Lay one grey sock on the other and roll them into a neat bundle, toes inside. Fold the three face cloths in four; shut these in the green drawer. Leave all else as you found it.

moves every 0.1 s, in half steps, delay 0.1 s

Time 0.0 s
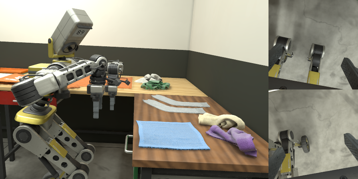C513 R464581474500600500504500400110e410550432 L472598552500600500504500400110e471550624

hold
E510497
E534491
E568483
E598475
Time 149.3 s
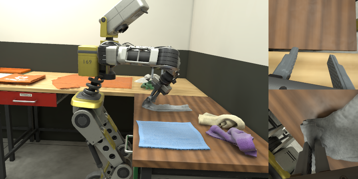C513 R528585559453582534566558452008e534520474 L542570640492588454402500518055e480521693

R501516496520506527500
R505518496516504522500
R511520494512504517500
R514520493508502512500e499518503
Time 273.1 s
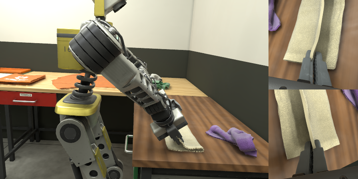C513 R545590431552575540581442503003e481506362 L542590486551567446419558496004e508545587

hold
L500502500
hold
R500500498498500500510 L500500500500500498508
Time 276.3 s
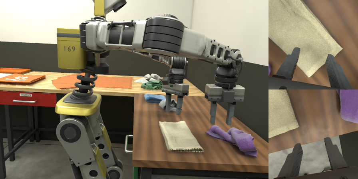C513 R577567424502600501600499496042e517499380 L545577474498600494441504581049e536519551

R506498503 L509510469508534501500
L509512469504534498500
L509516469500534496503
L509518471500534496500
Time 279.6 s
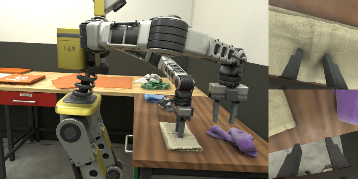C513 R578567425500600500600500495045e520499383 L550595458500600500497500600031e532524526

hold
hold
L500502502500500500493
hold
hold
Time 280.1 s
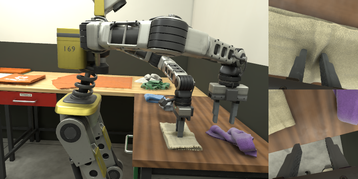C513 R578567425500600500600500495045e520499383 L550595458500600500497500600025e532524526

hold
L500502500500500500494
hold
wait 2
L500502502500500500493
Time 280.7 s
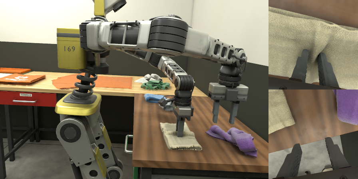C513 R578567425500600500600500495045e520499383 L550595458500600500497500600019e532524526

hold
hold
hold
L500504500500500500495
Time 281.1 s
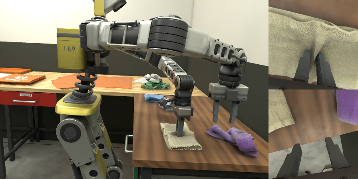C513 R578567425500600500600500495045e520499383 L550595458500600500497500600013e532524526

hold
L500502500
hold
L500502500500500500495
L500502500500500500495
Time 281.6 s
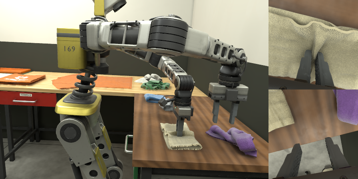C513 R578567425500600500600500495045e520499383 L550595458500600500497500600007e532524526

hold
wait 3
L500490500
L500478500
L500466500
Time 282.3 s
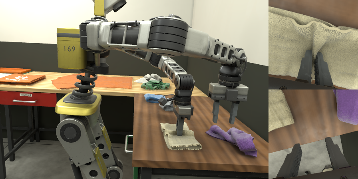C513 R579567425500600500600500495045e520499383 L550594458500600500497500600007e532524526

L500456500
L500454500
L500458500
L500474500
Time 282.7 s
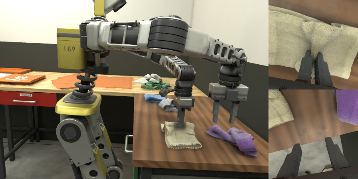C513 R579567425500600500600500495045e520499383 L550584458500600500497500600007e534520528

hold
hold
hold
hold
L500474502
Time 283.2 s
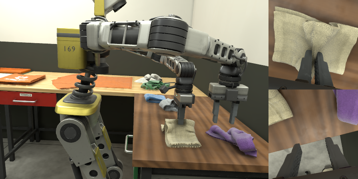C513 R579567425500600500600500495045e520499383 L550582458500600500497500600007e534518528

L500448502
L501440506e509466507
L503444508e509464509
L507448515500494500500
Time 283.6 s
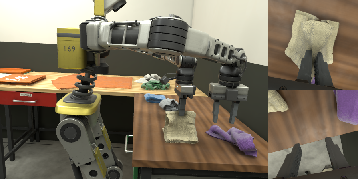C513 R578567425500600500600500495045e520499383 L550572459500600500497500600007e536514529

L512454521502488500500
L517460530500480502500
L519468536500472502500
L522474542500468500500
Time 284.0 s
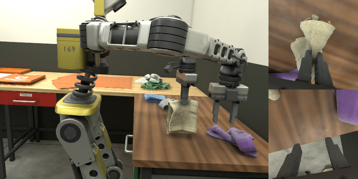C513 R578567424500600500600500495045e520499383 L553562464500600500485500599007e537508534

L526478546502466500500
L528480547500466500500
L530486547500466500500
L530490547502466500500
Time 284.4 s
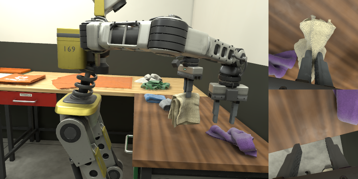C513 R579567425500600500600500495045e520499383 L559557474500600500461500592007e538506542

L530494547502466500500
L532496545500466500500
L532498545500466500500
L532500545500466500500e497496532
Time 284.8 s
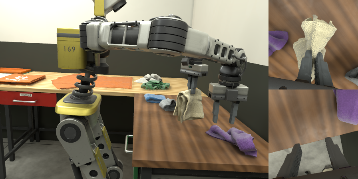C513 R579567425500600500600500495045e520499383 L566556484500600500439500579007e538506550

L532502545500466500500e497494530
L534500545500466500500
L534500543500466500500
L532500543500466498500
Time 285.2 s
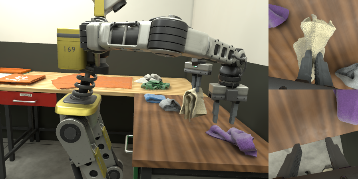C513 R579567425500600500600500495045e520499383 L573556494500600500421500562007e538505557

L530502543500466498500
L532502541500466500500
L533504539500466500500
L531506535500466500500
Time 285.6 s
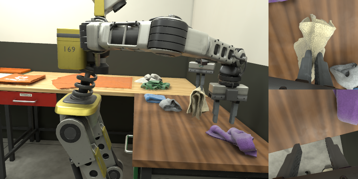C513 R578567425500600500600500495045e520499383 L580557504500600500408500540007e537505561

L531508533500466500500
L531508533500466500500
L531508533500466500500
L531508533500466500500
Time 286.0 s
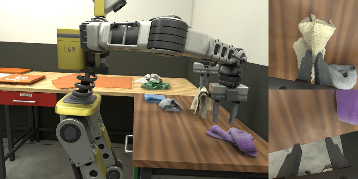C513 R579567425500600500600500495045e520499383 L587558511500600500401500515007e537506563

L528508529502470500500
L517506518502480500500
hold
hold
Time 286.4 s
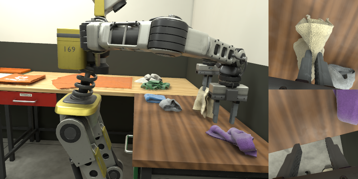C513 R579567425500600500600500495045e520499383 L592560516500600500400500497007e537507562

hold
hold
hold
hold
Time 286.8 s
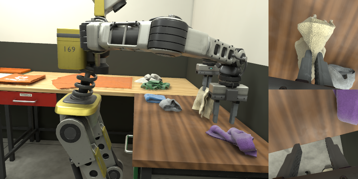C513 R579567425500600500600500495045e520499383 L592560516500600501400500497007e537507562

hold
hold
hold
hold
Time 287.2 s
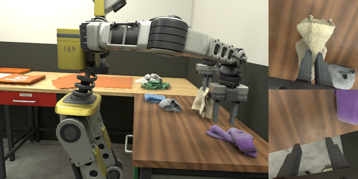C513 R579567425500600500600500495045e520499383 L592560516500600501400500497007e537507562

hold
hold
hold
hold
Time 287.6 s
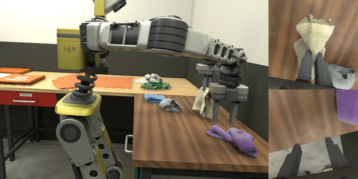C513 R579567425500600500600500495045e520499383 L592560516500600501400500497007e537507562

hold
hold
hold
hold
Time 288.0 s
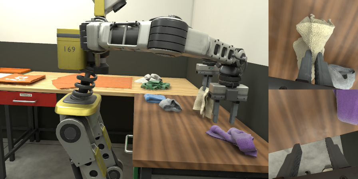C513 R579567425500600500600500495045e520499383 L592560516500600501400500497007e537507562

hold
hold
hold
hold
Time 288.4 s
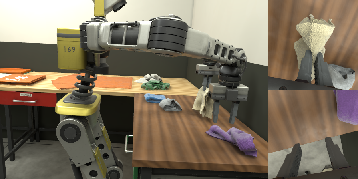C513 R579567425500600500600500495045e520499383 L592560516500600501400500497007e537507562

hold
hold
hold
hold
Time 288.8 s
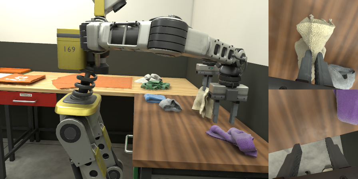C513 R579567425500600500600500495045e520499383 L592560516500600501400500497007e537507562

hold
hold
L500514500499500484500e494498528
L500528500501500470500e486510547
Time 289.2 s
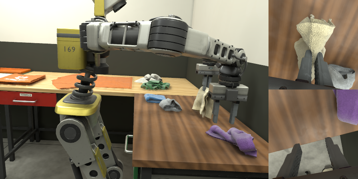C513 R579567424500600500600500495045e520499383 L592560516502600501400502497007e537507562

L494532501501498468500e481516551
L490530499499498468500
L484526499501500470500
L478520498500502474500
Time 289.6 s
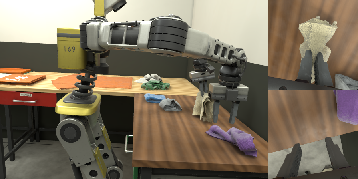C513 R579567425500600500600500495045e520499383 L590567516526597501403526497007e533509572

L472516498500502482500
L468514499499500486500
L468510499501500488500
L466510501501500490500
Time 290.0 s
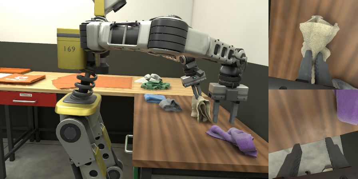C513 R579567425500600500600500495045e520499383 L584570516539592501408539498007e530512579

L464510501501500492500
L464510501501500492500
L464510499501500494500
L464512499501500494500
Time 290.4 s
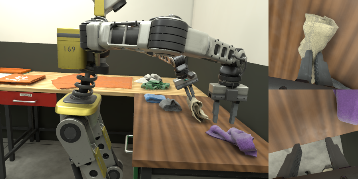C513 R579567425500600500600500495045e520499383 L576572516544590501410544498007e528514582

L466516499501500494500
L466516499501500494500
L468518499501500494500
L470520499501500494500e496510504
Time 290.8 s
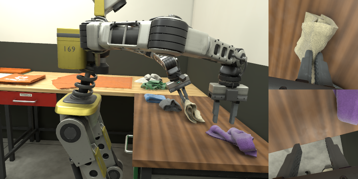C513 R579567425500600500600500495045e520499383 L568576515548588501412548498007e526517584

Re502494502 L470522499501500494500e496510502
L470522499501500494500
L468522499501500494500
L468522499499500494500
